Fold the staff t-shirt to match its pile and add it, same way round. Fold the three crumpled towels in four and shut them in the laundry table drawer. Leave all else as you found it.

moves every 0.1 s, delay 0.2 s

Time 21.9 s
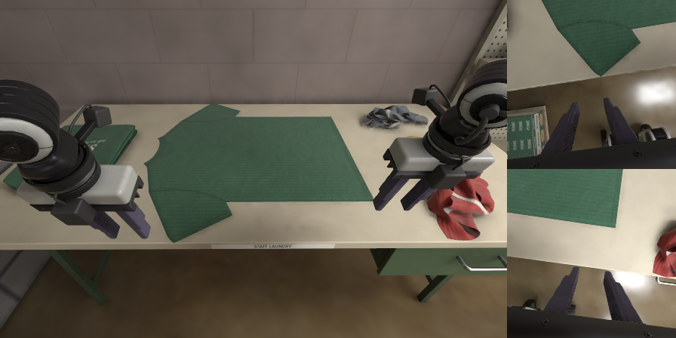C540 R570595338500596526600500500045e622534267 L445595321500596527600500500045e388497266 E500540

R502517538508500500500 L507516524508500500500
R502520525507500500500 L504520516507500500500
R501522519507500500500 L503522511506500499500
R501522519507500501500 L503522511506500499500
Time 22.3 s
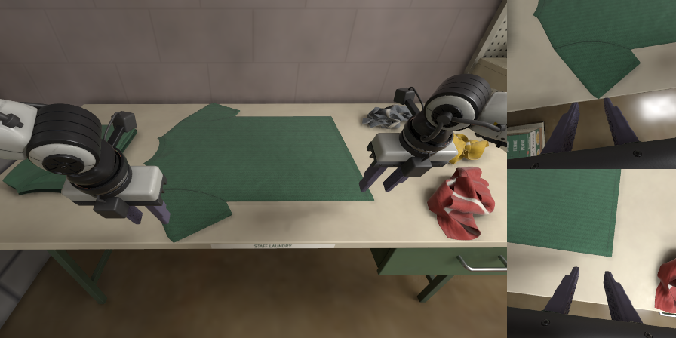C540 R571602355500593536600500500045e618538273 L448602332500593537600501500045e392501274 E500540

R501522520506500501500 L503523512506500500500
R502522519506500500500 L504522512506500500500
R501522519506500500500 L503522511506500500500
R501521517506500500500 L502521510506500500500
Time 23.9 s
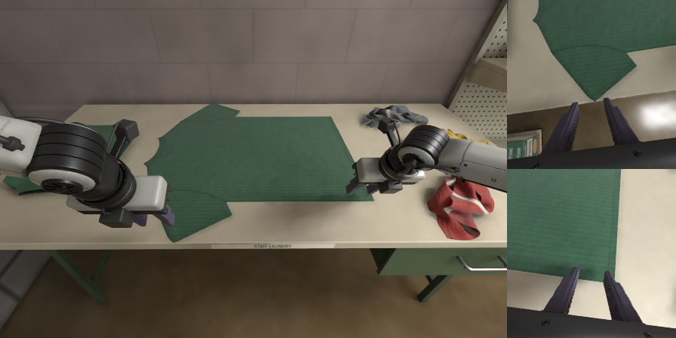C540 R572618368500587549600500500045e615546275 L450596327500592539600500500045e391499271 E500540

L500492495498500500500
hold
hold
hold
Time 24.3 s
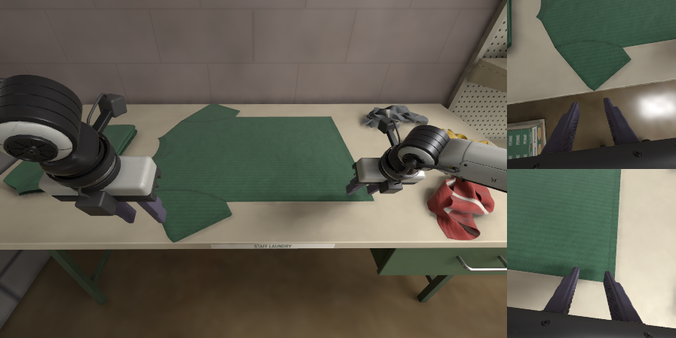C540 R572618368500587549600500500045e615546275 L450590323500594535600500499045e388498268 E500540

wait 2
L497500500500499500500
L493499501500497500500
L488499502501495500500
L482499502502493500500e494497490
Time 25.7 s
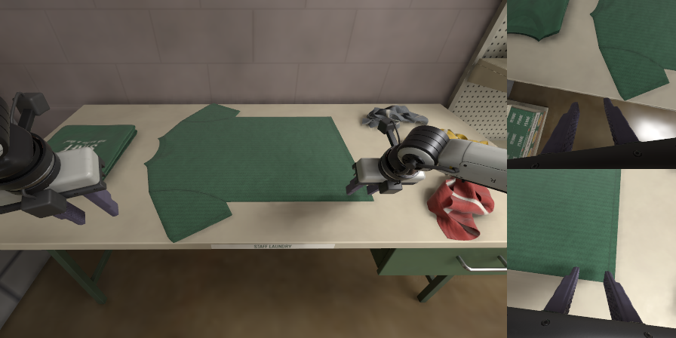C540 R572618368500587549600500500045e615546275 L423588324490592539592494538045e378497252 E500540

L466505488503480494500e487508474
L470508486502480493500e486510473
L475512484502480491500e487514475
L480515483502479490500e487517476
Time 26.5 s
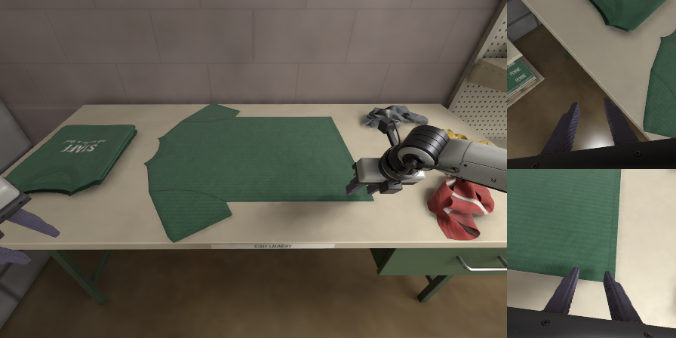C540 R572618368500587549600500500045e615546275 L403598311492592538549471582045e366511229 E500540

L506517497500498493500e490538490
L509515504501505497500e492540497
L514514508501509499500e495541506
L520513510501512500500e497539512
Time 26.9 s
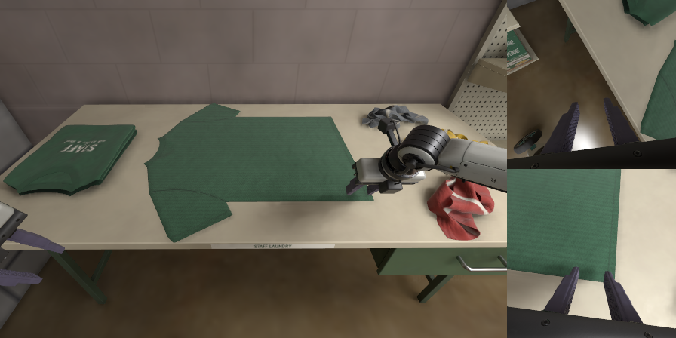C540 R572618368500587549600500500045e615546275 L406606310501592538541465584045e362527226 E500540

L524512512501514500500e500537516
L528510513501515501500e502534521
L531507514502516503500e505528526
L534504516503518504500e507522530
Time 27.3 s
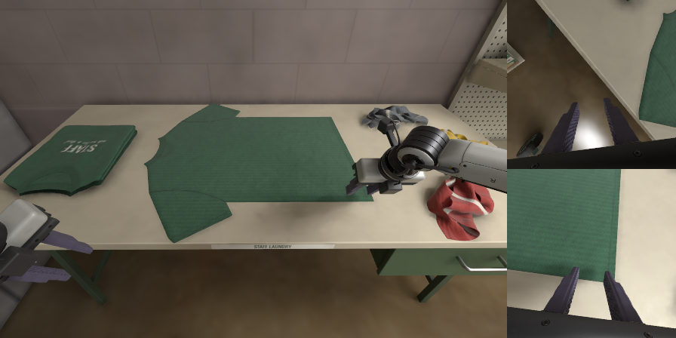C540 R572618368500587549600500500045e615546275 L416612315508592538557464574045e361543232 E500540

L534502515502518505500e509517533
L532500514503518506500e511513533
L530498514504518507500e512510531
L528496513504517508500e513503532
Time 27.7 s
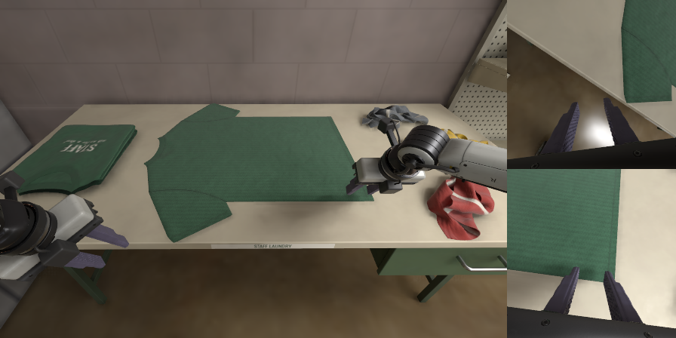C540 R572618368500587549600500500045e615546275 L429613320512591539575466557045e364550243 E500540

L526495513504517509500e514500532
L523494512504516510500e513498529
L519494510504514510500e514495527
L516493510504513510500e512491524
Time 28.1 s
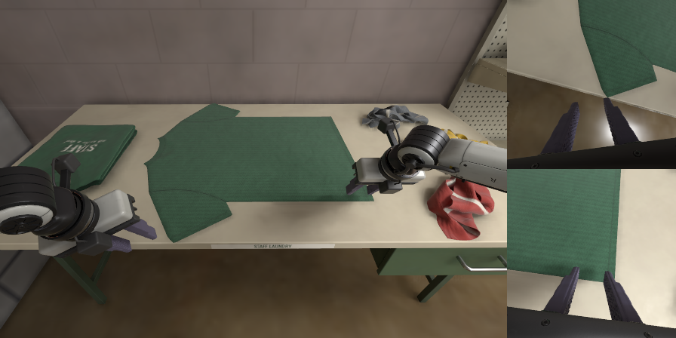C540 R572618368500587549600500500045e615546275 L442611327510590542593476530045e371552260 E500540

L514492510504512509500e510490520
L511492509504511509500e511490518
L509493507504509508500e510491515
L507494506503507507500e509492513
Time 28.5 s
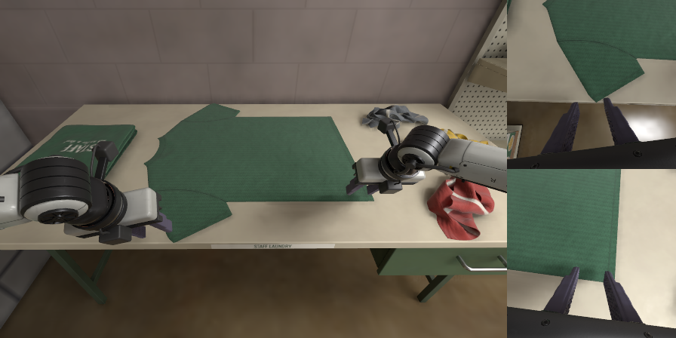C540 R572618368500587549600500500045e615546275 L449607331504589546599490510045e377548270 E500540

L505495505502506506500e507494510
L504496505502505504500e506495507
L503498503501503503500e503495505
L501499501
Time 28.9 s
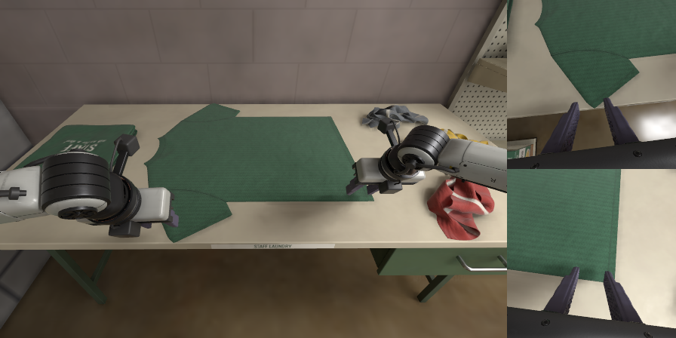C540 R571618368500587549600500500045e615546275 L451605333501587549600498501045e379545273 E500540

hold
L500499500501500500500
hold
hold
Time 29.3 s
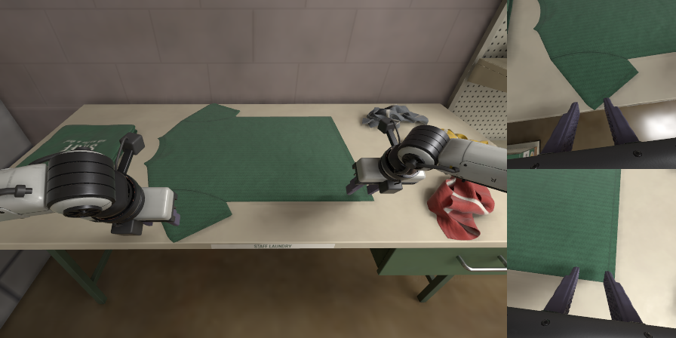C540 R572618368500587549600500500045e615546275 L451605334500587550600500500045e381544275 E500540

R501502501 L501507504
R502504502 L502515508
R503506503 L502517509
R503505503 L502517508
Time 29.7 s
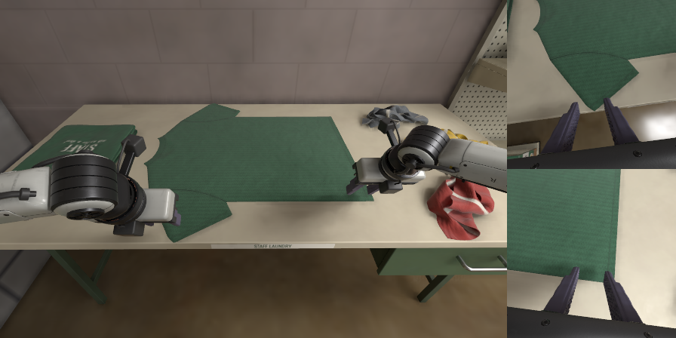C540 R572619369500587549600500500045e615546276 L452608335500586550600500500045e381546276 E500540

R503505503 L502516509
R503505503501500500500 L502517509
R503505503 L502516509
R503504503 L502516508
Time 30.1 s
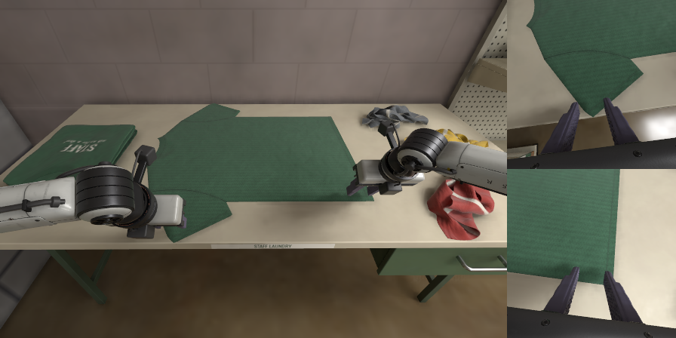C540 R573621370500587550600500500045e615547276 L453615339500587550600500500045e384549277 E500540

R503504502 L502516509
R503505502 L502516508499500500500
L501509505
hold
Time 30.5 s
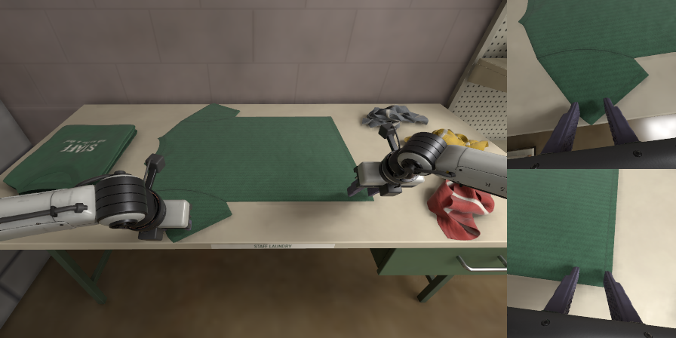C540 R575623371500587550600500500045e615548276 L454622343500587550600500500045e386553279 E500540

L500500500
hold
hold
R500502500 L500502500
R500503500 L500503500
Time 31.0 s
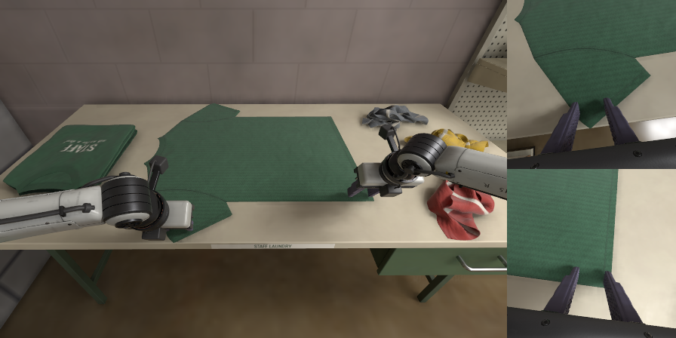C540 R575623371500587550600500500045e615548276 L454623344500587549600500500045e386553279 E500540

R500505500 L500504500
R500505500 L500504500
R500504500 L500504500
R500504500 L500504500
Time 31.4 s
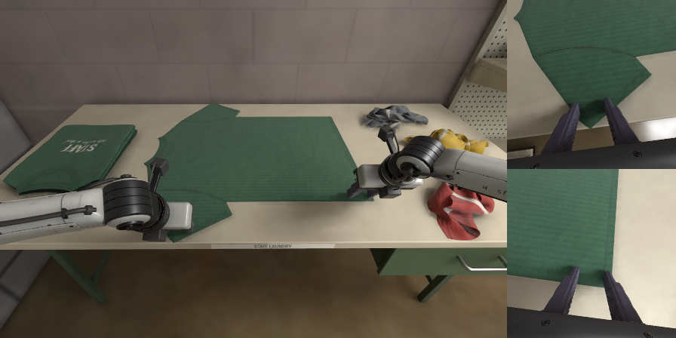C540 R575625371500587550600500500045e614549276 L454625344500587549600500500045e387554279 E500540

R500505500 L500504500
R500506500 L499505500
R500507500
hold
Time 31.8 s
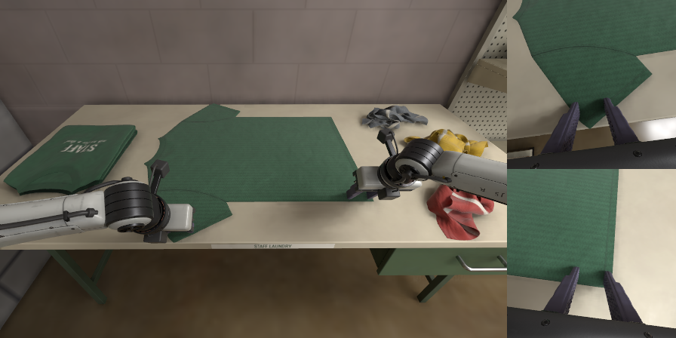C540 R575626372500586551600500500045e614549277 L454625344500587550600500500045e387554279 E500540

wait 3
R500507500499500500497 L500505500499500500497
R500506500499500500508
hold
R500506500499500500497 L499505500499500501508
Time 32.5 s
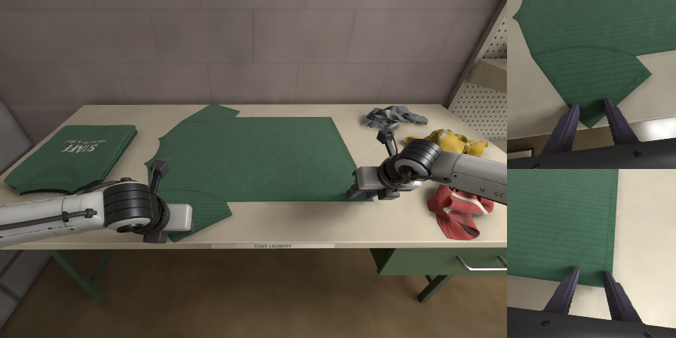C540 R575625372500586551600500499042e614549277 L454625344501587550600499500045e386554279 E500540

L499505500499500501497
hold
R500506499499500500508
R501506499499500500497 L499505500499500500508
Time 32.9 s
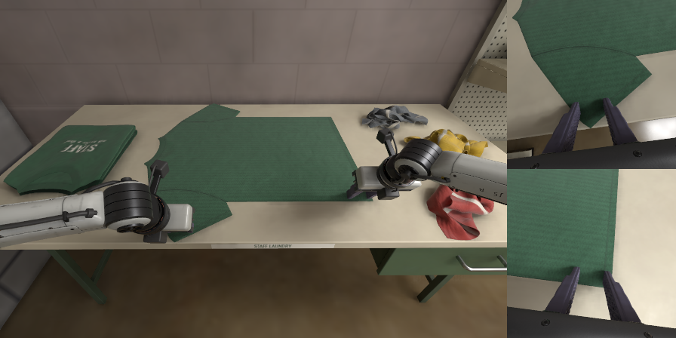C540 R575625372501586551600500499040e614549277 L454625344501587550600500499043e386554279 E500540

L499505500499500500497
hold
hold
hold
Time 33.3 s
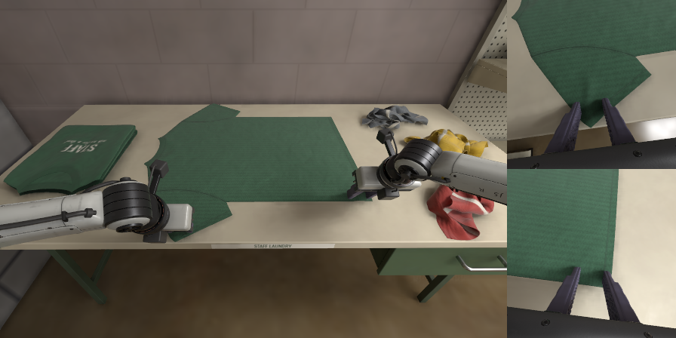C540 R575625372500586551600500499040e614549277 L454625344501587550600499499041e386554279 E500540

R500507499499500500497
L499505499500500501497
R500507499499500500497
L499506499499500500497
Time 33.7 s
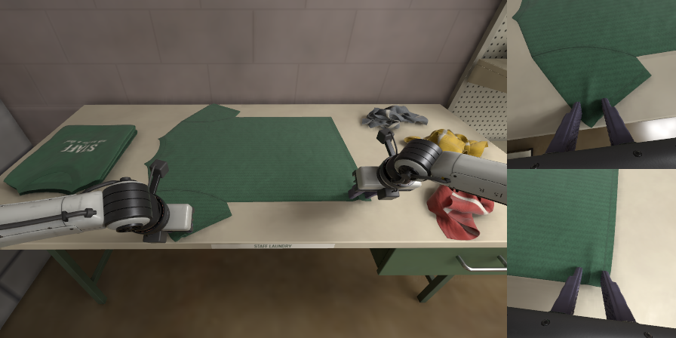C540 R575625372501586551600500499034e614549277 L454625344501586551600499499035e386554279 E500540

R501507499499500500497
L499506499498499501497
R501507499498500500497
L499506500499500501497
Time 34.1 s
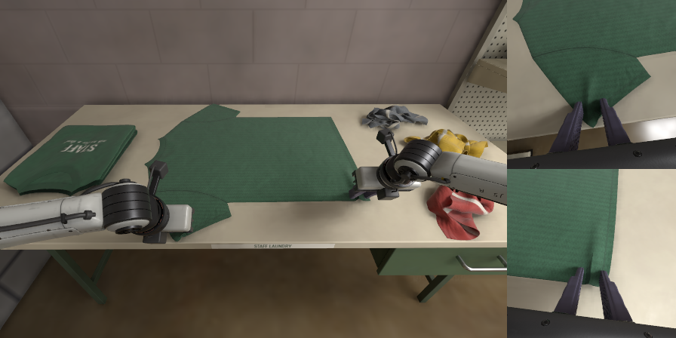C540 R575625372501586551600500499029e614549277 L454625344501586551600499499029e386555279 E500540

R500507499499500500497
L498506499499500500497
R501507499499500500497
L498506499499500501497
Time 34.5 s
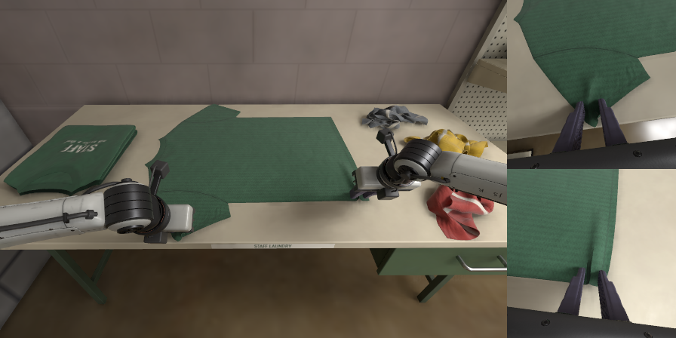C540 R575625372501586551600500499024e614549277 L454625344501586551600499499024e386555279 E500540

R501507499498500500497
L499506499498500501497
R501507499499500500497
L498506499499499501497
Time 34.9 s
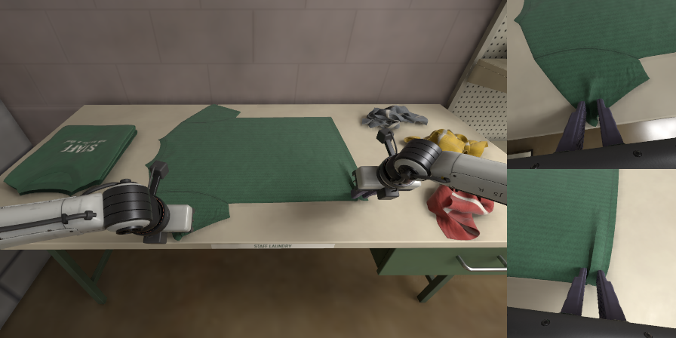C540 R575625372500586551600500499019e614549277 L454625344501586551600499499018e386555279 E500540

R501507498499500500497
L498506499499500501497
R500507499498500500497
L498506499498500500497
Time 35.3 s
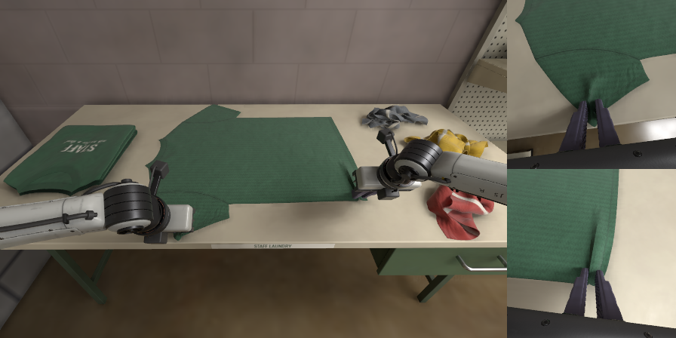C540 R575625372500586551600500499014e614549276 L454625344501586551600499499013e386555279 E500540

R500507498499500500497
L498506500499500501497
R501507499498500500497
L498506499499499501497
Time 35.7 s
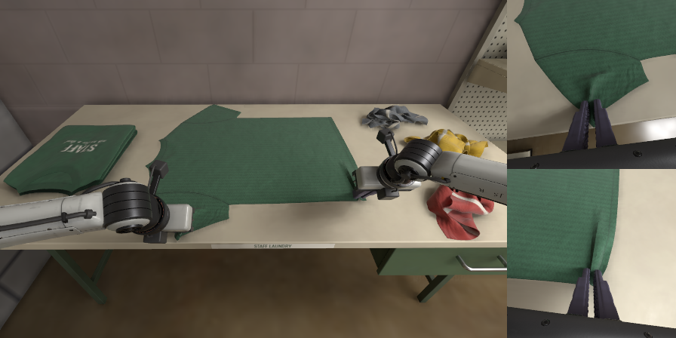C540 R575625372500586551600500499008e614549277 L454625344502586551600499499006e386555279 E500540

hold
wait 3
L498506499498500501508
hold
hold
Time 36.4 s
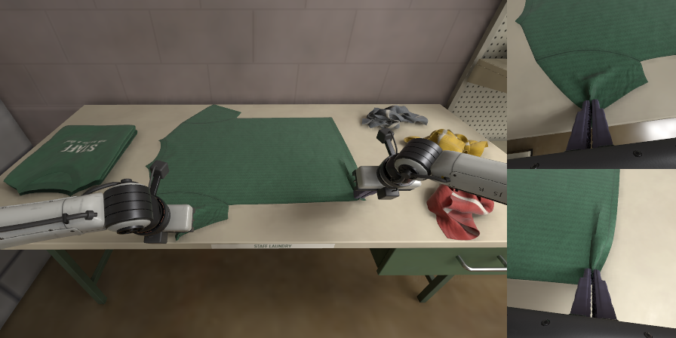C540 R575625372500586551600500499003e614549277 L454625344501586551600499500004e386555279 E500540

hold
R500508498
hold
hold
hold
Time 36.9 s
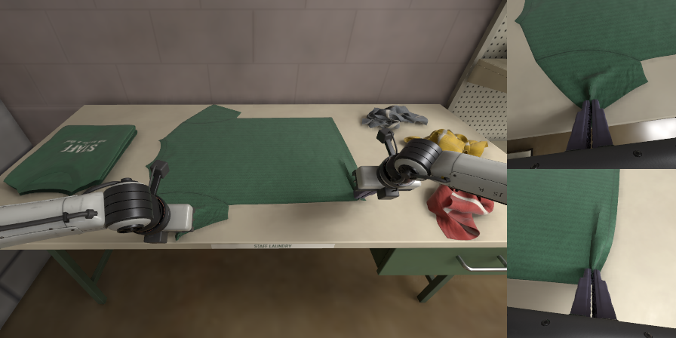C540 R575625372500586551600500499004e614549277 L454625344501586550600499500005e386555279 E500540

L498506499499500501508
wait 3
R499503496497499500497 L500502497497500501504
R497498493496499500500 L502498494496500501500
R496494492496500500500 L503493494496500501500
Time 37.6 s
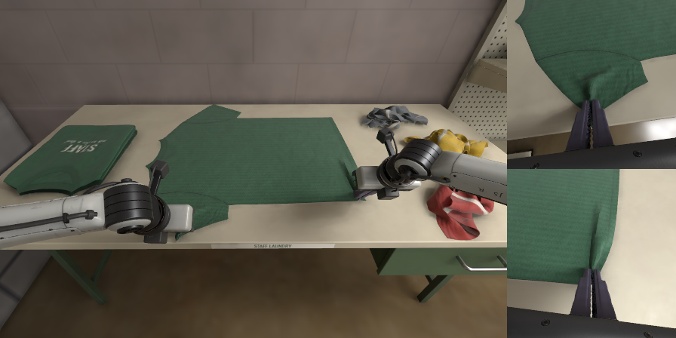C540 R575625372500586551600500499003e614549277 L454625344501586550600499499005e387554279 E500540

R496491492497500500504 L503490493497500500500
R498493486496500500500 L503493486496500500500
R500498479494500500500 L501498479495500500500
R500499477494500500500 L501499477494500500500
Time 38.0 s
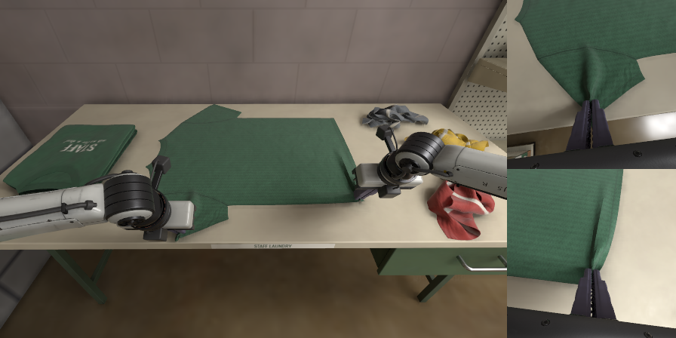C540 R573623368500588547600500500003e614547276 L455623341500589546600500499004e387553280 E500540

R500499477494500500500 L500500476494500500500
R500500476494500500500 L500500476494500500500
R500500476494500500500 L500500476494500500500
R500500476494500500500 L500500476494500501500e498497499
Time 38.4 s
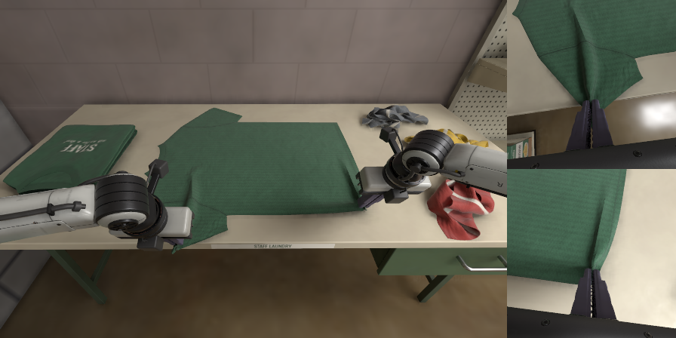C540 R573622357500592538600500500003e618546272 L455622330500593538600500499004e385552278 E500540

R501500476494500500500 L500500476494500501500e498497499
R500500476494500499500 L500499477494500500500e498498498
R500500476494500500500 L501499476494500500500e497498498
R500500476494500500500 L501500476494500500500e498497499
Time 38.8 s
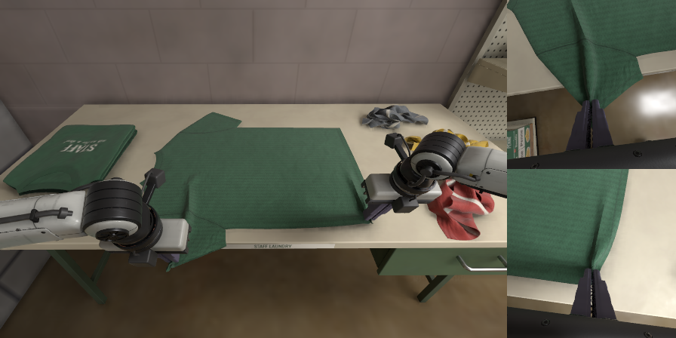C540 R573622347500595530600500500003e621545269 L456622319500595530600501499004e384552277 E500540

R500499476494500500500 L500500476494500500500
R500499477494500500500 L500499476494500500500
R500499476494500500500 L500499476494500500500
R500500476494500500500 L500500476494500500500
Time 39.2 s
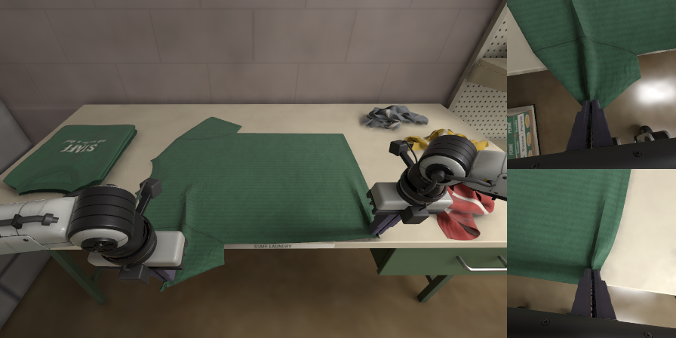C540 R573622336500598522600500500003e623544266 L456621309500598522600500499004e383551276 E500540

R500500476494500500500 L501500476494500500500
R500499476494500500500 L501499477494500500500
R500499478495500500500 L500499478495500501500
R500499487 L500499486
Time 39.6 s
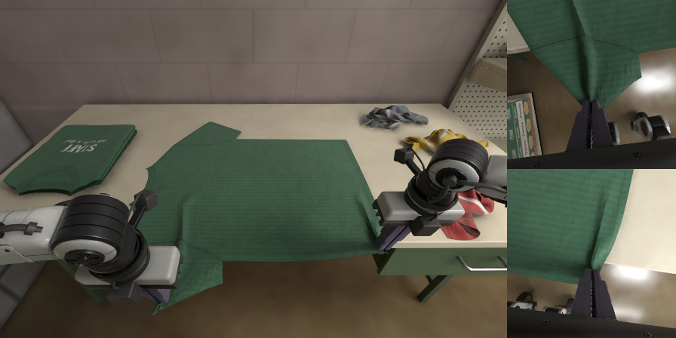C540 R573621326500599513600500500003e625543263 L456621298500599513600500499004e382551275 E500540

R500500496498500500500 L500500495498500500500
hold
hold
hold
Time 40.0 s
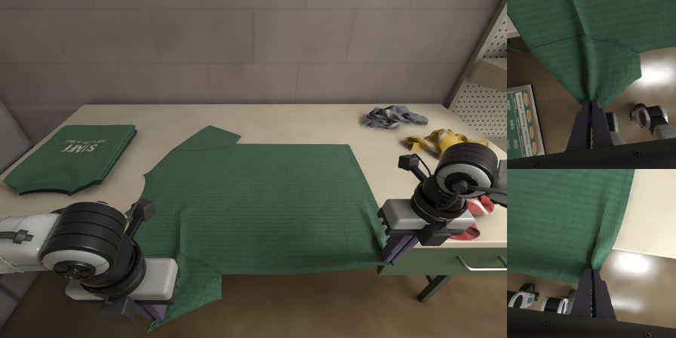C540 R573621321500600509600500500003e625543262 L456621293500600509600500499004e382551275 E500540

L500500500501500500500
hold
hold
hold
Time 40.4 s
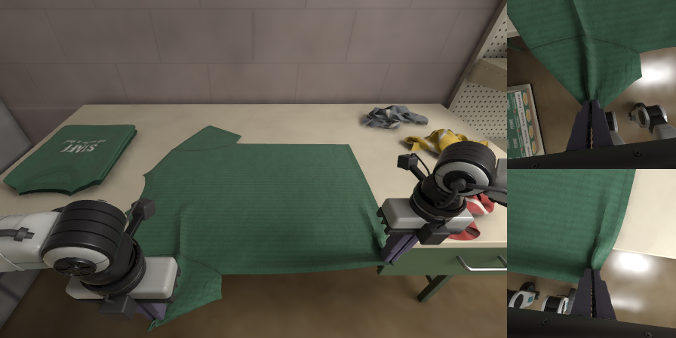C540 R573621321500600509600500500003e625543262 L456621293500600509600500499004e382551275 E500540

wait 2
R500497501499500499500 L501490504498500500500
R500493503497501499500 L502480507497500500500
R500492504496501500500 L502476508496500500500
R500492503496500500500 L501477508496500500500
